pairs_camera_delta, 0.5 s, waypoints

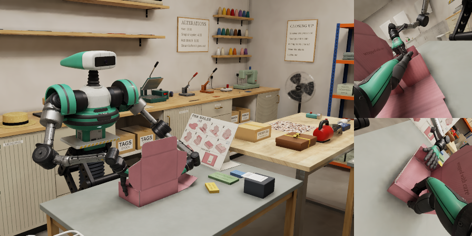R -226 351 1620, -4 99 14, 72 -7 69, 5, tips 15 35 124, 23 55 124, 7 55 123, -10 43 53, -23 41 51. L -68 349 1802, -49 87 -3, 61 37 70, 29, tips 56 -105 73, 27 -144 97, 4 -153 102, -17 -145 97, -40 -122 86. Base. Camera 726, 1 -98 -21

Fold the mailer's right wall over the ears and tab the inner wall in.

R: position x=-3 y=+15 z=+3 rotation rx=+1.1 ry=-0.1 rz=+1.4 grip=-5 thumb thumb_x=+2 thumb_y=+22 thumb_z=-8 index index_x=-1 index_y=-6 index_z=-2 middle middle_x=-1 middle_y=-4 middle_z=-2 ring ring_x=+0 ring_y=+0 ring_z=+3 little little_x=+1 little_y=+0 little_z=+0 | L: position x=+0 y=+9 z=+2 rotation rx=-0.6 ry=+0.1 rz=-0.7 grip=+2 thumb thumb_x=+0 thumb_y=+2 thumb_z=+3 index index_x=+0 index_y=+1 index_z=+1 middle middle_x=+0 middle_y=+0 middle_z=+0 ring ring_x=+0 ring_y=+0 ring_z=+0 little little_x=+0 little_y=-1 little_z=-1 | base forward=+0 left=+0 turn_left=+0.0
